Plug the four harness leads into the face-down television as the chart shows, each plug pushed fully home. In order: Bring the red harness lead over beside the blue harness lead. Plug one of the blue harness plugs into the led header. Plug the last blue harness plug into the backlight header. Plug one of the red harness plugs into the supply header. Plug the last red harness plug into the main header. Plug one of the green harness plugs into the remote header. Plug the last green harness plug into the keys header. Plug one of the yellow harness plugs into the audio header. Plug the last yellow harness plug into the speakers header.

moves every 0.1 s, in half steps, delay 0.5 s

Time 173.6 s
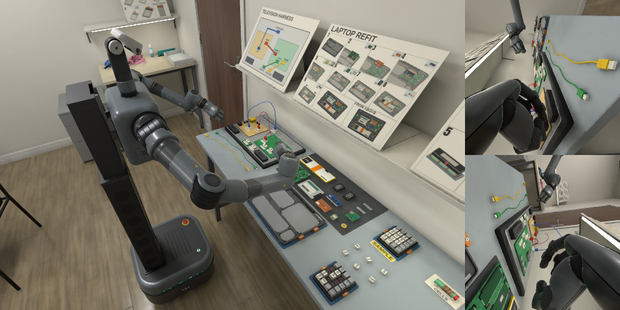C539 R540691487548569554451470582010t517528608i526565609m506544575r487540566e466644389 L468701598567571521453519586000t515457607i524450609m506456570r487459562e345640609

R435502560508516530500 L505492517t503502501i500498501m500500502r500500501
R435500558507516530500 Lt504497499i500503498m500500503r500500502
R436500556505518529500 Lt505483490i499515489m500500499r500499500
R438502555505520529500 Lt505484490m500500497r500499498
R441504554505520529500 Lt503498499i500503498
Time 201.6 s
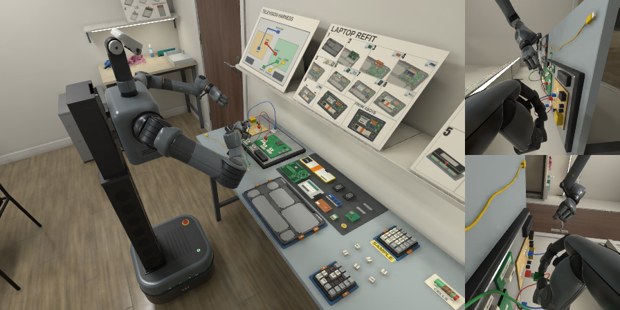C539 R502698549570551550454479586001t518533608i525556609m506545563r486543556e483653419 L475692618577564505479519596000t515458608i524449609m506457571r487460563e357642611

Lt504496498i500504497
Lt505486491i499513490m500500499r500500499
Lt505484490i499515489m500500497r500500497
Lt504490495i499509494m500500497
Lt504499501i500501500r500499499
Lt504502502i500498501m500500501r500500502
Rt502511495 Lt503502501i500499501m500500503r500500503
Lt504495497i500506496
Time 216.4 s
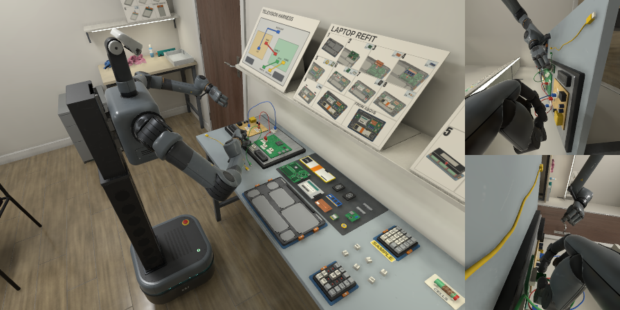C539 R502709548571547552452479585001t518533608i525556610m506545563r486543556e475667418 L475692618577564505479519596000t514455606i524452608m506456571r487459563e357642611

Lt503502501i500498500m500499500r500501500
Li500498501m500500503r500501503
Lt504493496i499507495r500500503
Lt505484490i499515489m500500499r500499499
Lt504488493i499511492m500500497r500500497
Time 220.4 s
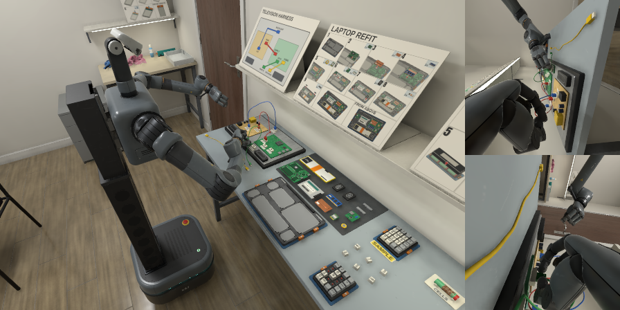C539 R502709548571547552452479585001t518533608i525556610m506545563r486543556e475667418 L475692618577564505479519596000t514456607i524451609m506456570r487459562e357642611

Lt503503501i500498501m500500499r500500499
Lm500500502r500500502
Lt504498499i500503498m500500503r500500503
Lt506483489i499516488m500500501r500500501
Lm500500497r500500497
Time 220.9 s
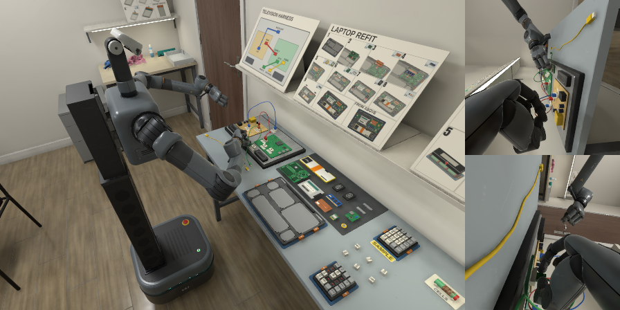C539 R502709548571547552452479585001t518533608i525556610m506545563r486543556e475667418 L475692618577564505479519596000t514454606i524452608m506456570r487459563e357642611

Lt504493497i500506496r500500497
Lt503503502i500497501m500500499r500500499
Lm500500503r500500502
Lt504491495i499509494m500500502
Lt506482488i499517487m500500499r500500499
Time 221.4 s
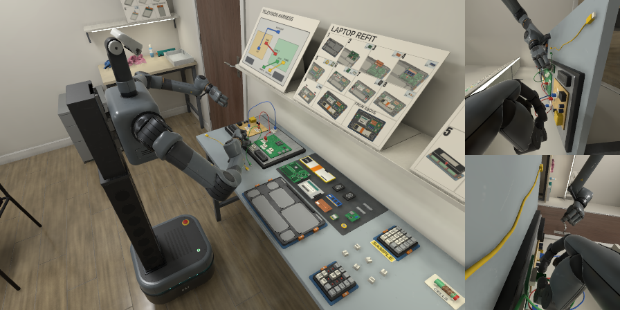C539 R502709548571547552452479585001t518533608i525556610m506545563r486543556e475667418 L475692618577564505479519596000t514455606i524452608m506456572r487459564e357642611

Lt505485491i499514490m500500497r500500497
Lt503502501i500498501r500499498
Lt504504503i500497502m500500502r500500502
Lt504499500i500502499m500500504r500500504
Lt506485491i499514489m500500501r500500501
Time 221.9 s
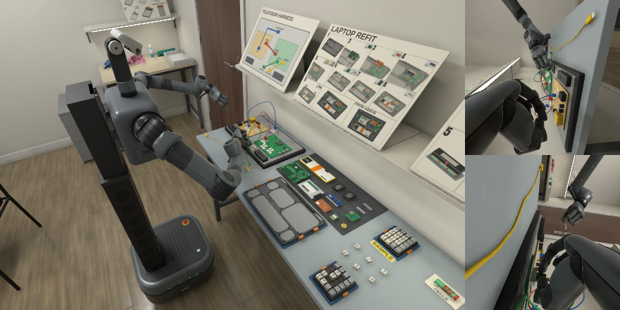C539 R502709548571547552452479585001t518533608i525556610m506545563r486543556e475667418 L475692618577564505479519596000t515456606i524451608m506456571r487459563e357642611

Lt505487493i499512492m500500498r500500498
Lt503498499i500502499
Lt503503502i500498502m500500501r500500501
Li500498501m500500503r500500503
Lt504493496i499507495
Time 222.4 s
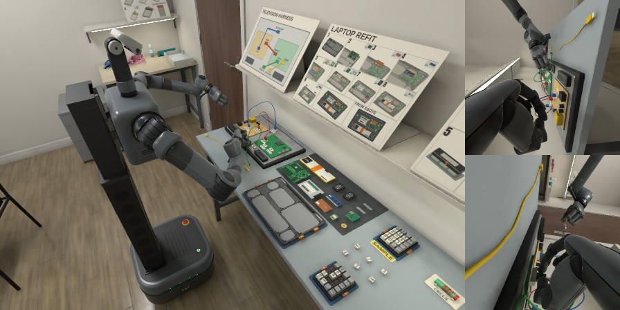C539 R502709548571547552452479585001t518533608i525556610m506545563r486543556e475667418 L475692618577564505479519596000t515457607i524450609m506456572r487459564e357642611

Lt504490494i499509493m500500499r500500499
Lt504491496i500508495
Lt504494498i500505497
Lt504498500i500502499
Lt503502501i500499501m500500501r500500501
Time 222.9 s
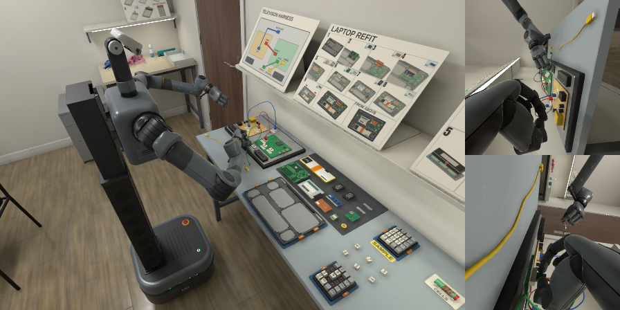C539 R502709548571547552452479585001t518533608i525556610m506545563r486543556e475667418 L475692618577564505479519596000t515458608i524450609m506456572r487459564e357642611

Lm500500503r500500502
Lt503495498i499505497m500500502
Lt504490494i499510493m500499500r500501500
Lt503494497i500505496m500500498r500500498
Rt507522487 Lt502501500i500499500m500500499r500500499
Lt503500500i500500499m500500501r500500501
Lt504490494i499510493m500500501r500500501
Lt505483490i499515489m500500498r500500499
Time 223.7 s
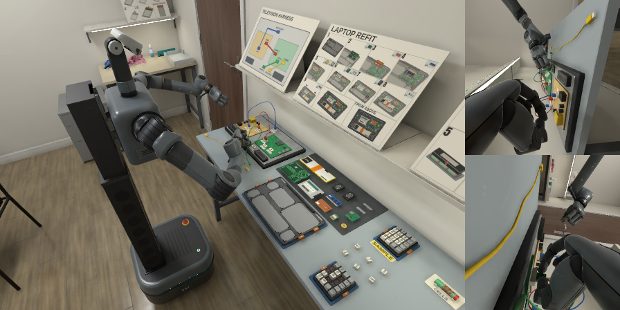C539 R502709548571547552452479585001t518533608i525556610m506545563r486543556e475667418 L475692618577564505479519596000t515457608i524450609m506456572r487459564e357642611

Lt505485491i499514490m500500497r500500497
Lt503502501i500499501r500499498
Li500497501m500500501r500500501
Lt504503502i500498501m500500503r500500503
Lt506484491i499514489m500500501r500500501
Lt506481488i499518487m500500497r500499498
Lt504490495i499509494m500500497r500500497
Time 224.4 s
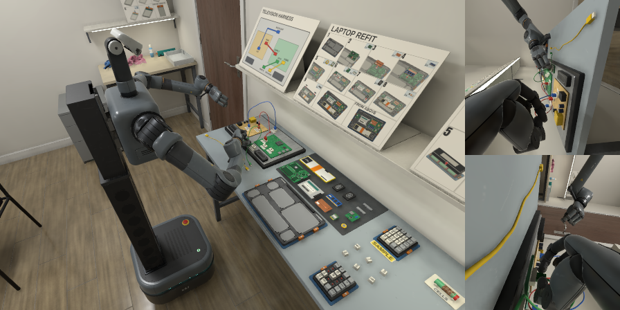C539 R502709548571547552452479585001t518533608i525556610m506545563r486543556e475667418 L475692618577564505479519596000t514454605i524452607m506456570r487459562e357642611

Lt503503502i500498502m500500499r500500499
Lm500500503r500501502
Li500499500m500500505r500501504
Lt503496498i500504497m500500503
Lt503492496i499507495m500500501r500500501
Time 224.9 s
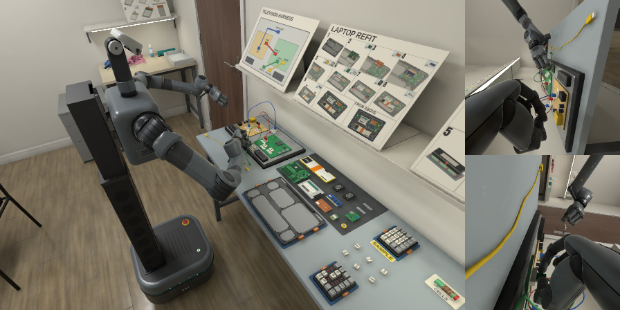C539 R502709548571547552452479585001t518533608i525556610m506545563r486543556e475667418 L475692618577564505479519596000t514454605i524452607m506456569r487459562e357642611

Lt504491495i500509494m500500498r500499498
Lt503495497i499505497
Lt503499499i500501499m500500499r500500499
Lm500500501r500500501
Lt504492496i499508495m500500501
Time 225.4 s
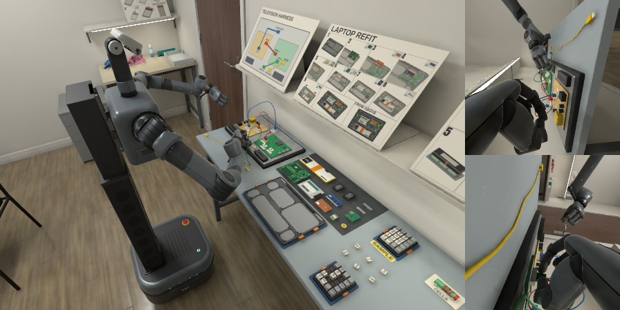C539 R502709548571547552452479585001t518533608i525556610m506545563r486543556e475667418 L475692618577564505479519596000t515456607i524451608m506456571r487459563e357642611

Lt505486492i499513491m500500499r500500499
Lt504489494i499510493m500500497r500500497
Lt503502501i500498501m500500498r500500499
Li500498501m500500502r500500502
Lt504498500i500502499m500500503r500500503
Lt505485491i499514490m500500501r500500501
Lt504486492i499513491m500500497r500500497
Lt503499499i500501499m500500497r500500497
Lt503503501i500498501m500500501r500500501
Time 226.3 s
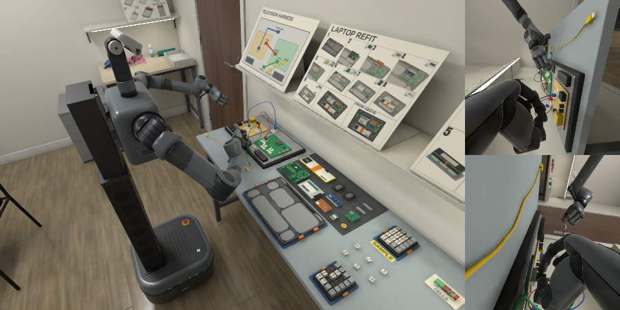C539 R502709548571547552452479585001t518533608i525556610m506545563r486543556e475667418 L475692618577564505479519596000t514456607i524451608m506456569r487459562e357642611

Lm500500504r500500503
Lt505485491i499514490m500500501r500500501
Lt506481488i499517487m500500497r500500498
Lt504491496i500508495m500500497r500500497
Lt503503502i500497501m500500499r500500499
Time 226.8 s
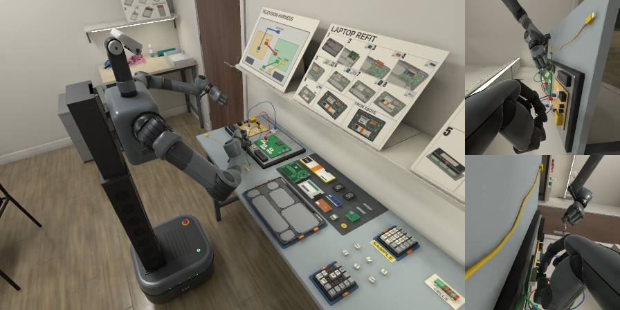C539 R502709548571547552452479585001t518533608i525556610m506545563r486543556e475667418 L475692618577564505479519596000t514456607i524450609m506456569r487459561e357642611

Lm500500503r500500502
Lt504499500i500502499m500500504r500500504
Lt506484490i499515489m500500501r500500501
Lt505484490m500500497r500500497
Lt503497498i500503498r500500497
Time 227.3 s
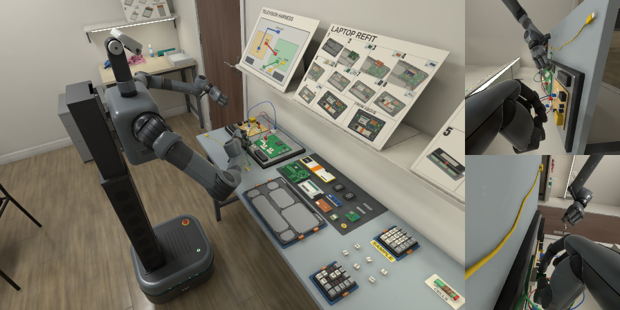C539 R502709548571547552452479585001t518533608i525556610m506545563r486543556e475667418 L475692618577564505479519596000t514455606i524452608m506456569r487459561e357642611

Lt503503502i500498501m500499500r500501500
Lt504500501i500501500m500500503r500500503
Lt505487493i499512492m500500501r500500501
Lt504487493i499511492m500500498r500499498
Lt502501500i500499500m500500498r500500498
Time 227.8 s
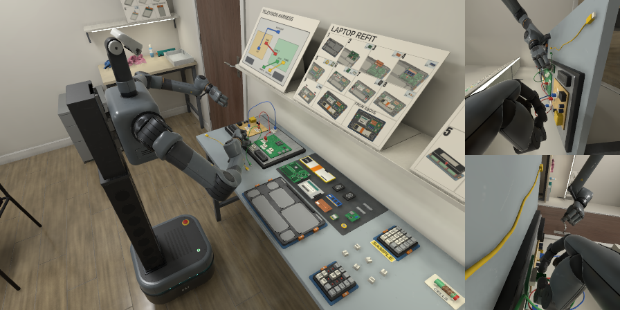C539 R502709548571547552452479585001t518533608i525556610m506545563r486543556e475667418 L475692618577564505479519596000t514455606i524452608m506456571r487459563e357642611

Lt503503501m500500501r500500501
Lt503502501m500500504r500500503
Lt506485491i499514490m500500501r500500501
Lt506482489i499516488m500500497r500499498
Lt504491496i500508495m500500497r500500497
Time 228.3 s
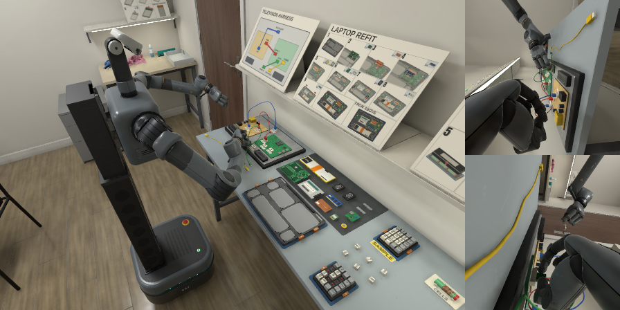C539 R502709548571547552452479585001t518533608i525556610m506545563r486543556e475667418 L475692618577564505479519596000t514455606i524452608m506456570r487459563e357642611

Lt503503502i500498501m500500499r500500499
Lm500500503r500501502
Lt503500500i500500499m500500504r500501504
Lt505487492i499512491m500500501r500500501
Lt505485491i499514490m500500498r500499498
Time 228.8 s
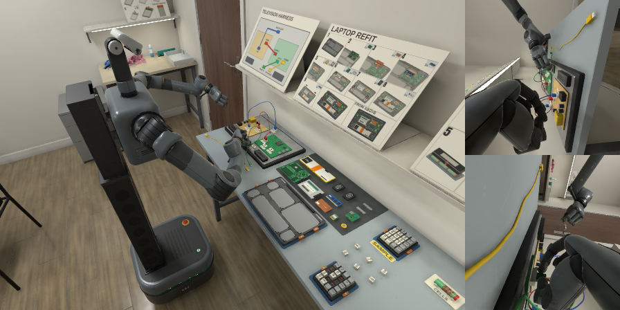C539 R502709548571547552452479585001t518533608i525556610m506545563r486543556e475667418 L475692618577564505479519596000t514455606i524452608m506456571r487459563e357642611

Lt505487493i499512492m500500497r500500497
Lt503501501i500500501r500500498
Lt503503502i500498502m500500501r500500502
Lm500500503r500500503
Lt504496498i500504497r500500503
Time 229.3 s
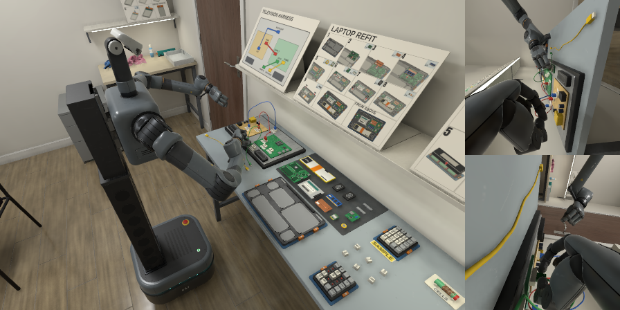C539 R502709548571547552452479585001t518533608i525556610m506545563r486543556e475667418 L475692618577564505479519596000t515456607i524450608m506456572r487460564e357642611

Lt504493496i500506495m500500501r500500501
Lm500500499r500500499
Lt504490495i500509494m500500498r500500498
Lt504488494i499511493m500500497r500500497
Lt504491495i499509494m500500497
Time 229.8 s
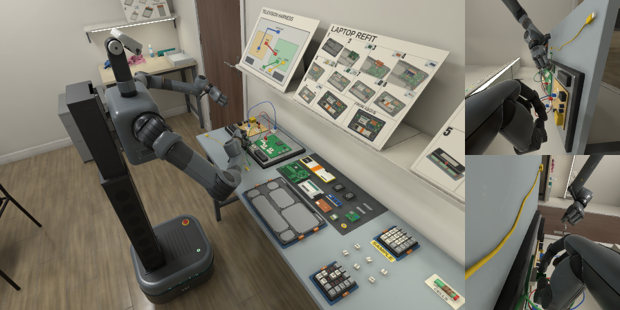C539 R502709548571547552452479585001t518533608i525556610m506545563r486543556e475667418 L475692618577564505479519596000t515458608i524450610m506456571r487459563e357642611

Lt503502501i500499501m500500499r500500499
Li500498501m500500502r500500502
Lt504498500i500502499m500500504r500500503
Lt505486492i499513491m500500501r500500501
Li499512491m500500498r500499498
Lt503499499i500501499
Lt503502501i500498501m500500501r500500501
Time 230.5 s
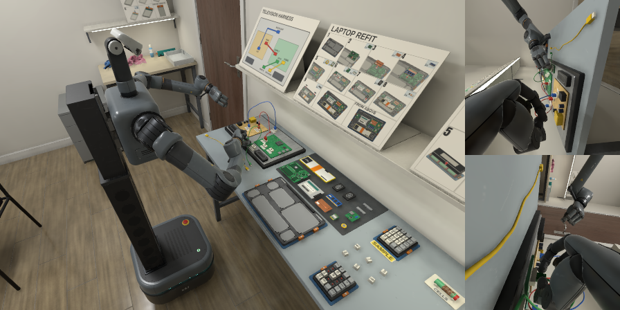C539 R502709548571547552452479585001t518533608i525556610m506545563r486543556e475667418 L475692618577564505479519596000t515457607i524450609m506456569r487459562e357642611

Lt504499500i500502499m500500503r500501503
Lt505485491i499514490m500500501r500501501
Lt504486492i499513491m500500497r500500498
Lt503498499i500502498m500500497
Lt503503502i500498501m500500501r500500501
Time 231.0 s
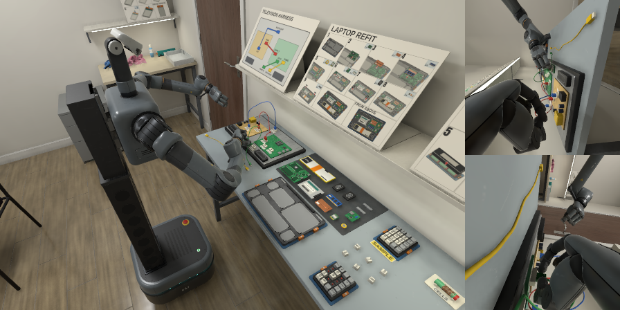C539 R502709548571547552452479585001t518533608i525556610m506545563r486543556e475667418 L475692618577564505479519596000t514455606i524451608m506456570r487459562e357642611

Lm500500503r500500503
Lt505487492i499512491m500500502r500500501
Lt504487492i499512491m500500498r500500498
Lt503494497i499506496
Lt504499500i500501499m500500499r500500499
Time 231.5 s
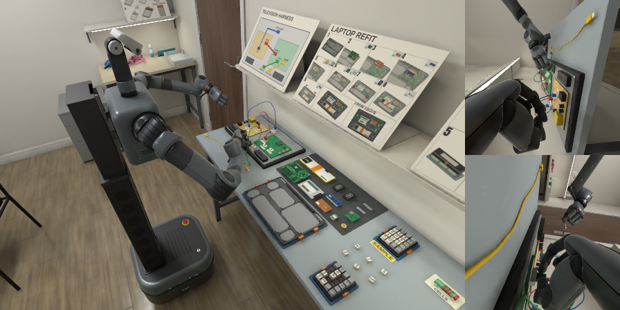C539 R502709548571547552452479585001t518533608i525556610m506545563r486543556e475667418 L475692618577564505479519596000t514455606i524451608m506456569r487459562e357642611

Lt504496499i499504498
Lt504491495i499509494
Lt504490495m500500499r500499499
Lt503498499i500502499
Lt503502501i500498501m500500502r500500502
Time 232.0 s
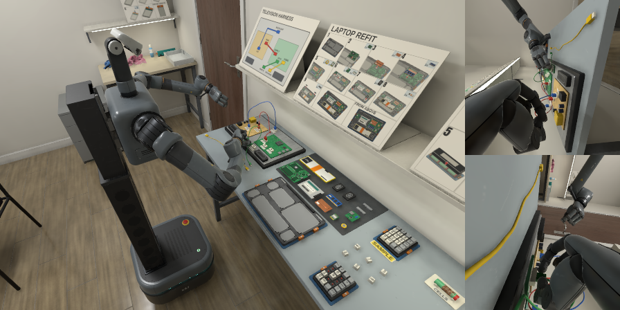C539 R502709548571547552452479585001t518533608i525556610m506545563r486543556e475667418 L475692618577564505479519596000t514456606i524451608m506456569r487459562e357642611

Li500499500m500500504r500501503
Lt504491495i499509494m500500502
Lt505485491i499514490m500500498r500500499
Lt504488493i499511492m500500497r500500497
Lt503502501i500499501r500500498
Li500498501m500500502r500500501
Lt504497499i500503498m500500503r500500503
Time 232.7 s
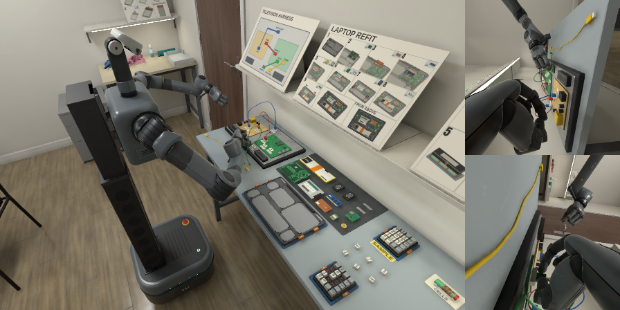C539 R502709548571547552452479585001t518533608i525556610m506545563r486543556e475667418 L475692618577564505479519596000t515457607i524450609m506456572r487459564e357642611

Lt505486492i499513491m500500501r500500501
Li499513491m500500498r500499498
Lt503498499i500502499
Lt503503502i500498501m500500501r500500501
Li500498501m500500503r500501503
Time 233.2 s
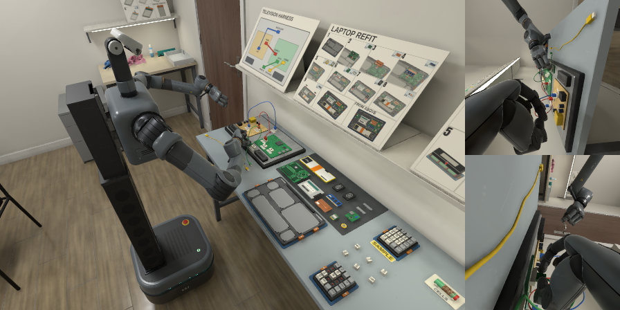C539 R502709548571547552452479585001t518533608i525556610m506545563r486543556e475667418 L475692618577564505479519596000t515458607i524450609m506457571r487459563e357642611

Lt504491495i499508494m500500502r500501502
Lt505487492i499512491m500500499r500500499
Lt504492496i500507495m500500497r500500497
Lt504498500i500502499r500500498
Lt504497499i500503498m500500499
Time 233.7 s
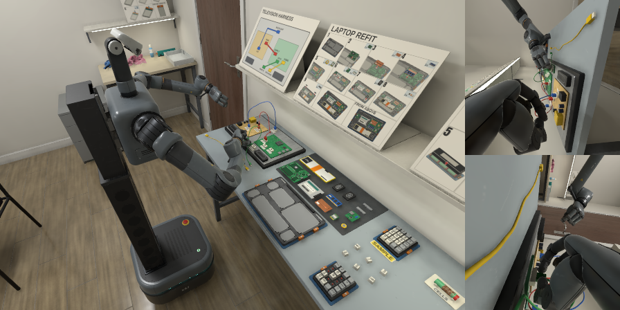C539 R502709548571547552452479585001t518533608i525556610m506545563r486543556e475667418 L475692618577564505479519596000t515457607i524450609m506457571r487459563e357642611

hold
Li500505497
Lt504495498
hold
Lt503496498
Lt503497498i500503498m500500501r500500501
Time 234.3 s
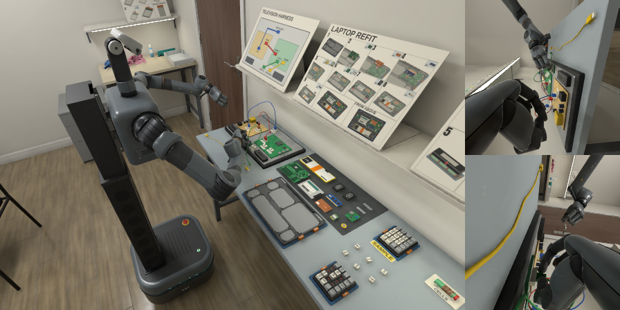C539 R502709548571547552452479585001t518533608i525556610m506545563r486543556e475667418 L475692618577564505479519596000t515456607i524450609m506457570r487459562e357642611

hold
Lt504495498i500505497
Lt504493496i500507495
Lt504493497i500507496m500500499r500500499
Lt504496498i500504497
Lt504497499i500503498
Lt503498499i500503498m500500501r500500501
Lt504494497i500506496
Li500507496
Lm500500499r500500499
Lt503496498i499504498
Lt503499499i500501499m500500501r500500501
Lt503499500i500501499m500500502r500500502
Lt504494497i500506496
Lt504489494i499511493m500500499r500500499
Lt504491495i499508494
Lt503501500i500499500
Lt503502501i500498501m500500502r500500502
Lt504493497i499507496
Lt506483489i499516488m500500499r500499499
Lt504489494i499510493m500500497r500500497
Lt503502501i500498501m500500498r500500498
Lm500500502r500500502
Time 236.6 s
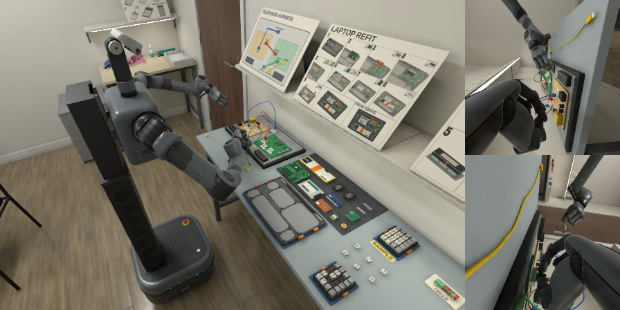C539 R502709548571547552452479585001t518533608i525556610m506545563r486543556e475667418 L475692618577564505479519596000t515457607i524450609m506457570r487460562e357642611

Lt504497499i500503498m500500503r500500503
Lt505486492i499513491m500500501r500500501
Lt504487493i499512492m500500498r500500498
Lt503500500i500500499
Lt503503502i500498501m500500501r500500501
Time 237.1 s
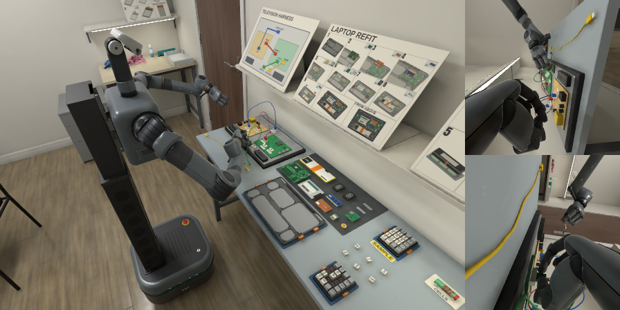C539 R502709548571547552452479585001t518533608i525556610m506545563r486543556e475667418 L475692618577564505479519596000t514456606i524451608m506457569r487459562e357642611

Lm500500503r500500503
Lt505486492i499513491m500500501r500500501
Lt505487492i499512491m500499498r500500498
Lt503499499i500501499m500500498
Lt503503501i500498501m500500501r500500501
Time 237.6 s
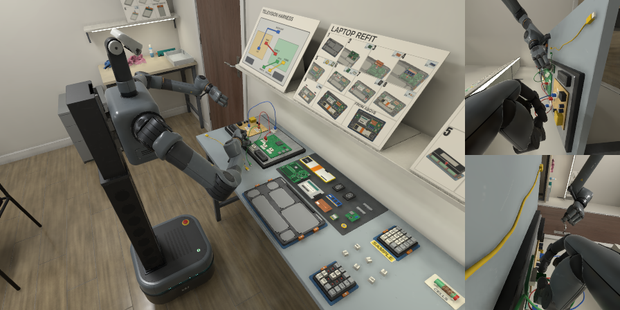C539 R502709548571547552452479585001t518533608i525556610m506545563r486543556e475667418 L475692618577564505479519596000t514455606i524451608m506457570r487459562e357642611

Lt504496499i500504498
Lt506484491i499514489m500500499r500499500
Lt505487493i499512492m500500497r500500497
Lt503502501i500499501m500500498r500500498
Li500498501m500500502r500501501
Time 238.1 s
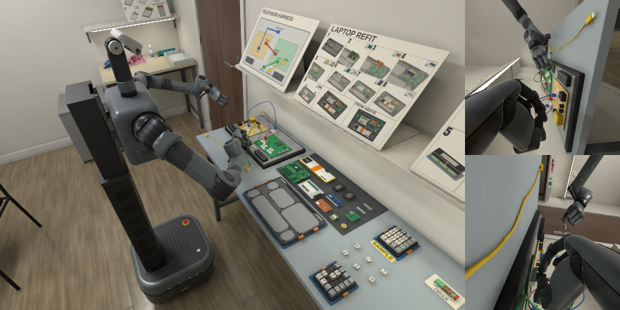C539 R502709548571547552452479585001t518533608i525556610m506545563r486543556e475667418 L475692618577564505479519596000t514455606i524451608m506456570r487459562e357642611

Lt503502501m500500504r500501503
Lt504489494i499510493m500500502r500500502
Lt505485491i499514490m500500498r500499499
Lt504491495i500509494m500500497r500500497
Lt503502501i500498501m500500499r500500499
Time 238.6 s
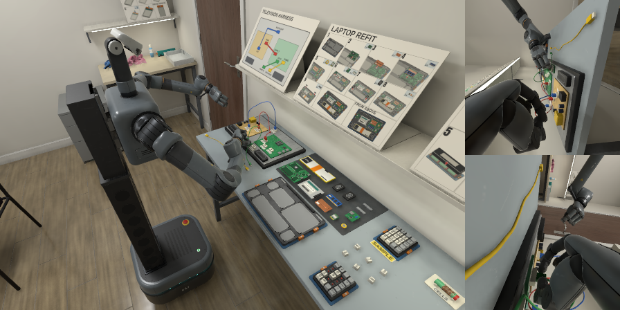C539 R502709548571547552452479585001t518533608i525556610m506545563r486543556e475667418 L475692618577564505479519596000t514455606i524451608m506456569r487459562e357642611

Lm500500502r500500502
Lt504495498i500505497m500500503r500500503
Lt505485492i499514490m500499500r500499500
Lt504488493i499511492m500500497r500500497
Rt506522488 Lt503502501i500499501m500500498r500500498
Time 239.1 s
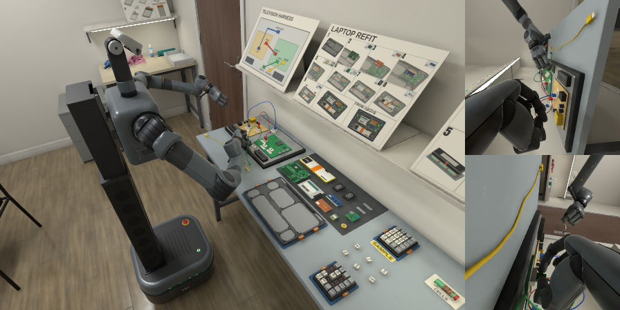C539 R502709548571547552452479585001t518533608i525556610m506545563r486543556e475667418 L475692618577564505479519596000t514455606i524452608m506456570r487459562e357642611

Li500498501m500500501r500501501
Lt503502501m500500503r500500503
Lt504489494i499510493m500500501r500500501
Lt505485491i499513490m500500498r500499499
Lt504491496i500508495m500500497r500500497
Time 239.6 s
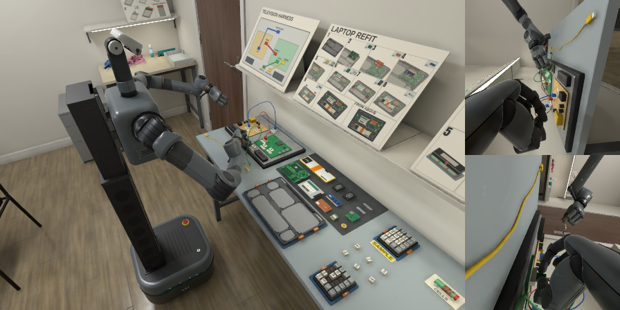C539 R502709548571547552452479585001t518533608i525556610m506545563r486543556e475667418 L475692618577564505479519596000t514455606i524452608m506456571r487459563e357642611

Lt503502501i500498501m500500499r500500499
Lm500500502r500501502
Lt503498499i500502498m500500504r500500503
Lt505486491i499513490m500500501r500500501
Lt505484491i499514490m500500497r500500498
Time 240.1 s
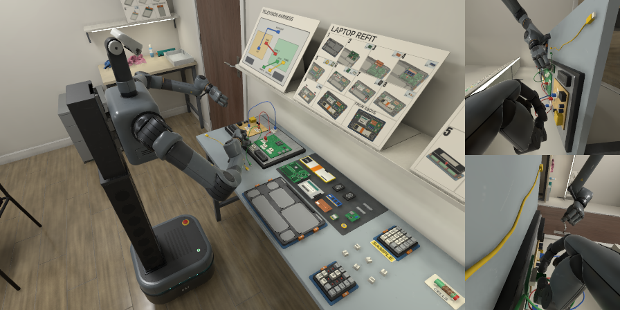C539 R502709548571547552452479585001t517533608i525556610m506545563r486543556e475667418 L475692618577564505479519596000t514455606i524451608m506456571r487459563e357642611

Lt505487493i499512492m500500497r500500497
Lt503501501i500501500m500500498
Lt503504502i500498501m500500501r500500501
Lm500500503r500500503
Lt505489494i499510493m500500502r500500502
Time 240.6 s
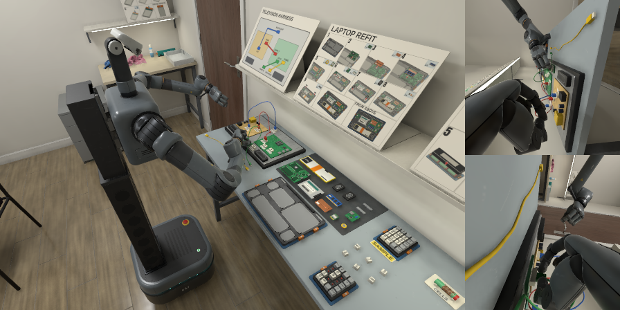C539 R502709548571547552452479585001t517533608i525556610m506545563r486543556e475667418 L475692618577564505479519596000t515455606i524451608m506456572r487459564e357642611

Lt506482489i499516488m500500499r500499498
Lt504487493i499511492m500500497r500500497
Lt503502501i500498501m500500498r500500498
Lm500500502r500500502
Lt504499500i500502499m500500503r500500503
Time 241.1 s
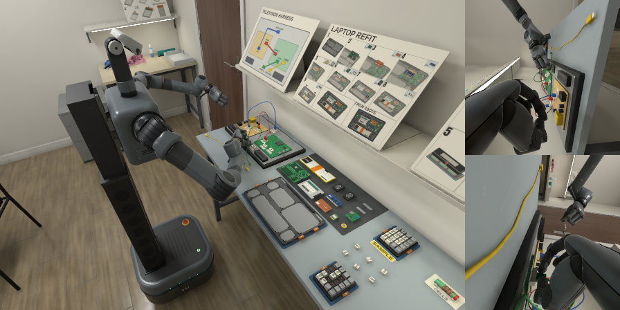C539 R502709548571547552452479585001t517533608i525556610m506545563r486543556e475667418 L475692618577564505479519596000t515458607i524449609m506456571r487460563e357642611

Lt506484490i499515489m500500501r500500501
Lt505485491i499514490m500500497r500500498
Lt503497499i500503498m500500497
Lt503503502i500498501m500500501r500500501
Li500498501m500500503r500500503
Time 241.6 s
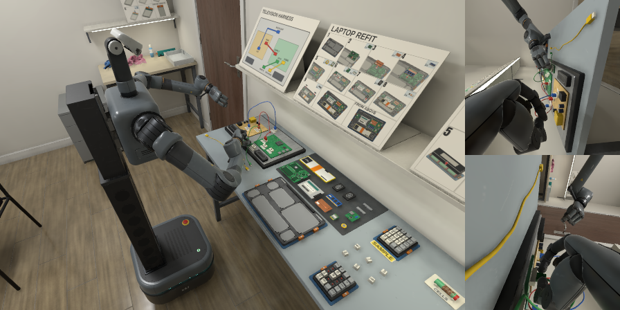C539 R502709548571547552452479585001t517533608i525556610m506545563r486543556e475667418 L475692618577564505479519596000t515457607i524449609m506456570r487459562e357642611

Lt504493496i499507495r500500502
Lt505486492i499513491m500500499r500500499
Lt504488493i499511492m500500497r500500497
Lt503499499i500502499
Lt503503501i500498501m500500501r500500501
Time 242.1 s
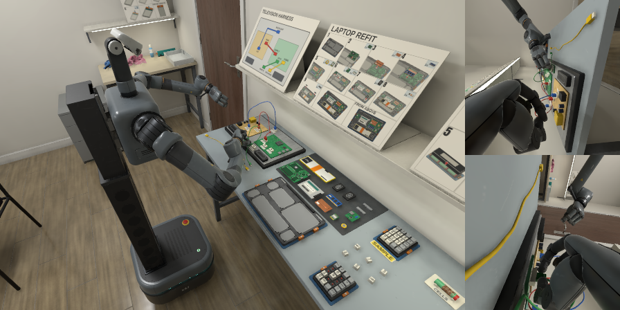C539 R502709548571547552452479585001t517533608i525556610m506545563r486543556e475667418 L475692618577564505479519596000t514457607i524450609m506456569r487459562e357642611

Lt504500500i500501499m500500504r500500503
Lt505486492i499513491m500500501r500500501
Lt506481489i499516488m500500497r500499498
Lt504491496i499508495m500500497r500500497
Lt503503502i500497501m500500499r500500499
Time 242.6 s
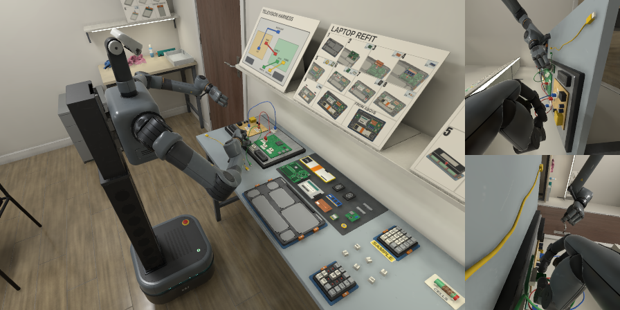C539 R502709548571547552452479585001t517533608i525556610m506545563r486543556e475667418 L475692618577564505479519596000t514455606i524451608m506456569r487459562e357642611

Lm500500503r500501502
Lt504500500i500501500m500500504r500501504
Lt505485491i499514490m500500501r500500501
Lt505485491m500500497r500499498
Lt503498499i500502499m500500497
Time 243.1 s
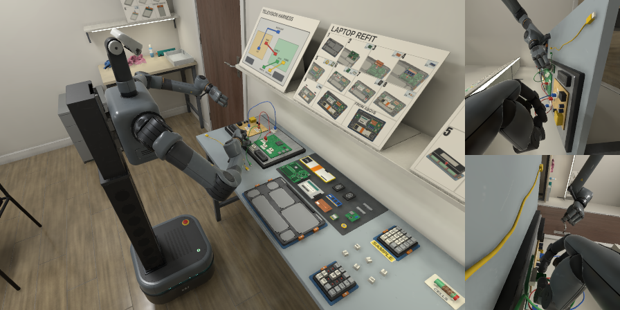C539 R502709548571547552452479585001t517533608i525556610m506545563r486543556e475667418 L475692618577564505479519596000t514455606i524452608m506456569r487459561e357642611

Lt503503502i500498501m500500501r500500501
Lm500500503r500501503
Lt504491495i499509494m500500502r500501502
Lt504489494i499510493m500500499r500500499
Lt503494497i499506496m500500498r500499498
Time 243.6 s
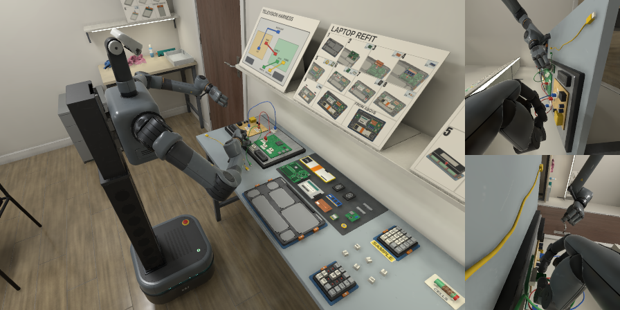C539 R502709548571547552452479585001t517533608i525556610m506545563r486543556e475667418 L475692618577564505479519596000t514454606i524452608m506456571r487459563e357642611

Lt503502501i500499501m500500499r500500499
Lm500500502r500500502
Lt504496498i500504497
Lt504489494i499510493m500499500r500500499
Lt504489494m500500498
